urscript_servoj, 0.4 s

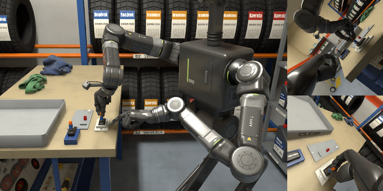R joints 112 24 -118 99 92 -103 161, 455 -191 74, 0 0 -100, -3 -100 0, 3, tips 15 36 124, 24 54 126, 6 53 125, -10 42 58, -22 41 52. L joints 44 33 -64 131 1 -64 41, 440 1 62, 55 -17 -82, -62 58 -53, 0, tips 32 -78 95, 29 -110 122, 5 -40 64, -10 -38 59, -22 -37 55. Torso joints 285. Base. Camera 858 812 580, -49 -79 -37, -85 52 1
servoj([1.9493, 0.4228, -2.0558, 1.7272, 1.6140, -1.8036, 2.8014]) # right
rq_move(247) # right
set_thumb([0.015, 0.036, 0.124]) # right
set_index([0.024, 0.054, 0.126]) # right
set_middle([0.006, 0.053, 0.125]) # right
set_ring([-0.010, 0.042, 0.058]) # right
set_little([-0.022, 0.041, 0.052]) # right
servoj([0.7702, 0.5820, -1.1231, 2.2792, 0.0133, -1.1121, 0.7201]) # left
rq_move(255) # left
set_thumb([0.032, -0.078, 0.095]) # left
set_index([0.029, -0.110, 0.122]) # left
set_middle([0.005, -0.040, 0.064]) # left
set_ring([-0.010, -0.038, 0.059]) # left
set_little([-0.022, -0.037, 0.055]) # left
set_torso([0.285])
set_base([0.000, 0.000, 0.0000])

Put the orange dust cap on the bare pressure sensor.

servoj([2.0299, 0.4276, -2.1385, 1.8311, 1.5504, -1.6898, 2.6641]) # right
rq_move(237) # right
set_thumb([0.015, 0.033, 0.125]) # right
set_index([0.024, 0.056, 0.126]) # right
set_middle([0.006, 0.054, 0.125]) # right
servoj([0.7708, 0.5825, -1.1228, 2.2816, 0.0140, -1.1136, 0.7201]) # left
set_thumb([0.032, -0.078, 0.094]) # left
set_ring([-0.010, -0.038, 0.058]) # left
set_torso([0.284])
